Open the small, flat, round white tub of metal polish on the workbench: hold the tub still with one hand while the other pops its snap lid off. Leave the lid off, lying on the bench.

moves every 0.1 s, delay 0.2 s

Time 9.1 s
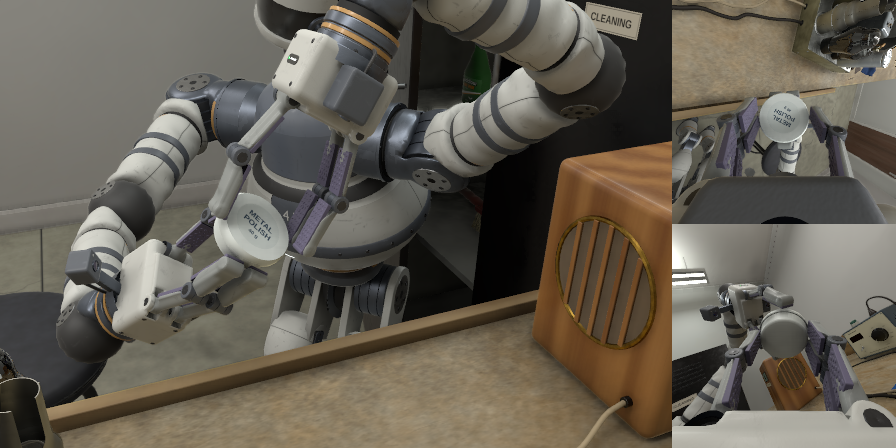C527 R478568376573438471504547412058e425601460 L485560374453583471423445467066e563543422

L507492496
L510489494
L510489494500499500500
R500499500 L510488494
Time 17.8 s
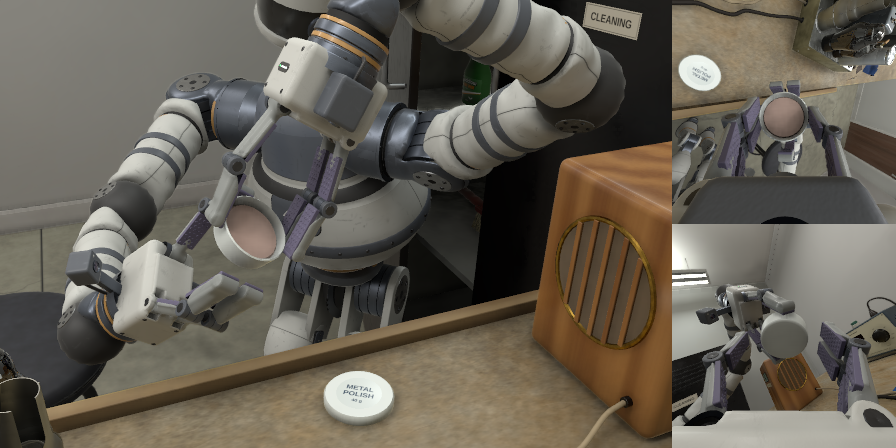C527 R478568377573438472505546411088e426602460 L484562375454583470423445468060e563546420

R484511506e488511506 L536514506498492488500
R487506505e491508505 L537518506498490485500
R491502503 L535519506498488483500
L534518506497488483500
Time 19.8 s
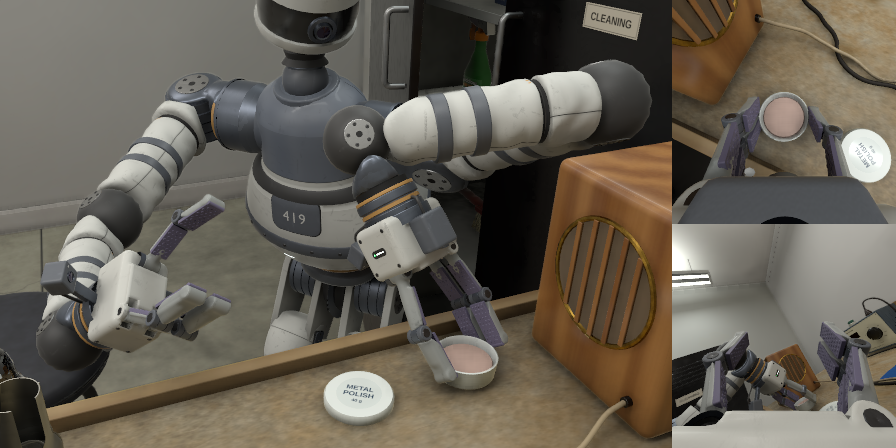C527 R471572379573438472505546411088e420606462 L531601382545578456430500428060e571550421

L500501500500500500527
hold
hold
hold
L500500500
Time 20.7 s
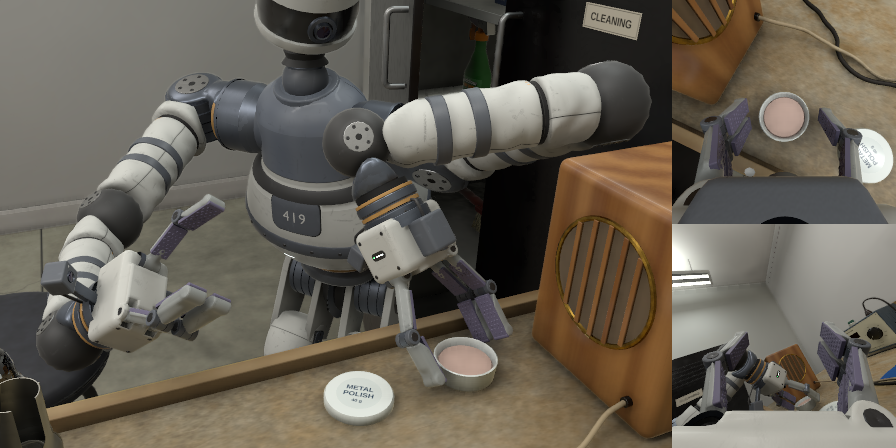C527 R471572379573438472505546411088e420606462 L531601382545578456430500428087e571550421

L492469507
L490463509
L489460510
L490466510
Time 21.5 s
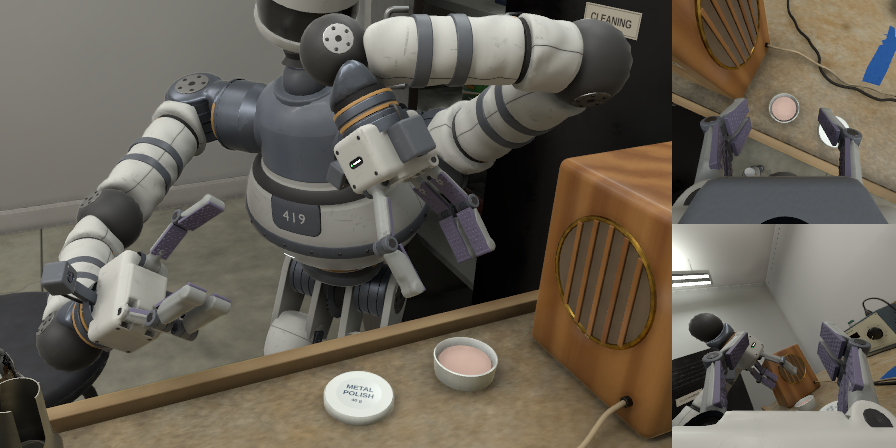C527 R471572379573438472505546411088e420606462 L525578388545578456430500429087e565540426

hold
hold
hold
hold
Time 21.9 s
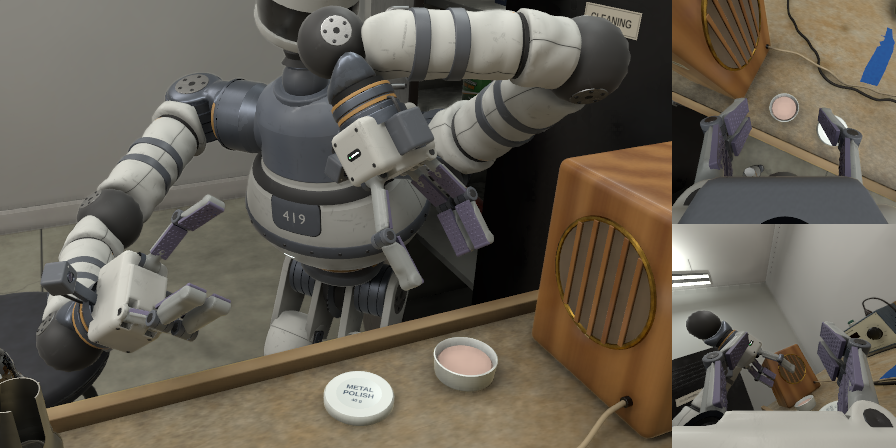C527 R471572379573438472505546411088e420606462 L525578388545578456430500428087e565540426

hold
hold
hold
hold
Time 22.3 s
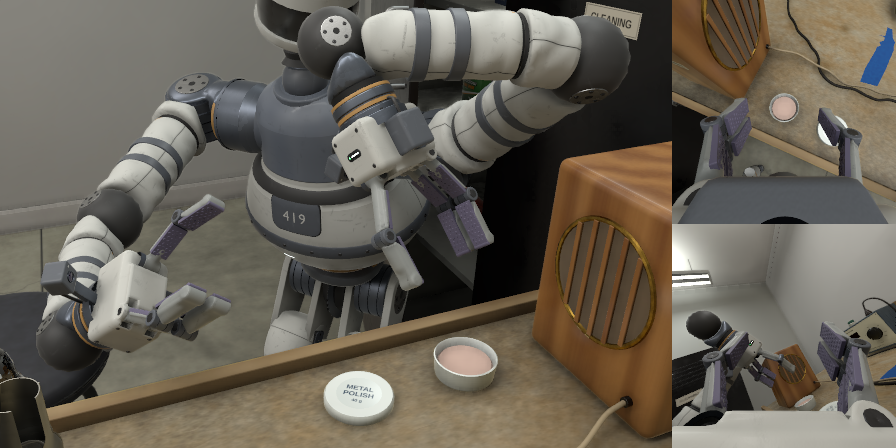C527 R471572379573438472505546411088e420606462 L525578388545578456430500428087e565540426

done
